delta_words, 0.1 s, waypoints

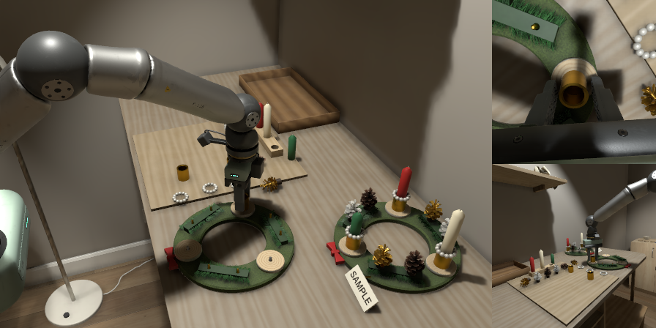R -16 638 771, -1 100 0, 27 1 96, 38. Camera 1572, -1 57 82, 100 1 0

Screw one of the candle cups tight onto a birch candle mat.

R left 1 close 6
